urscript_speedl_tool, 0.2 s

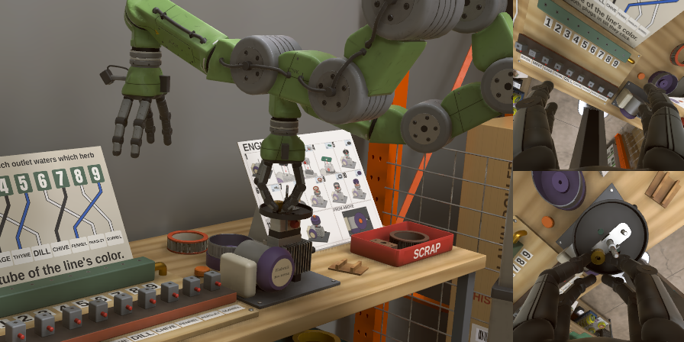R 71 443 1751, 0 100 0, 100 0 7, 17, tips 18 -17 147, 18 16 146, -18 12 146, -18 -11 146. L -202 305 1614, 0 100 0, 30 0 95, 126, tips 18 74 147, 18 -74 147, -18 -74 147, -18 74 147. Base. Camera 635, 1 21 98, 100 -5 0

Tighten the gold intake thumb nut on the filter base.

speedl(in_tool([0.011, -0.038, 0.004, -0.01, 0.01, 1.95]), a=5) # right
rq_move(255) # right
set_thumb([0.000, 0.036, -0.015]) # right
set_index([0.000, -0.051, -0.024]) # right
set_middle([0.000, -0.050, -0.023]) # right
set_ring([0.000, 0.049, -0.028]) # right
speedl(in_tool([0.000, 0.000, 0.000, 0.00, 0.00, 0.00]), a=5) # left
rq_move(0) # left
set_thumb([0.000, 0.000, 0.000]) # left
set_index([0.000, 0.000, 0.000]) # left
set_middle([0.000, 0.000, 0.000]) # left
set_ring([0.000, 0.000, 0.000]) # left
set_base([0.000, 0.000, 0.00])
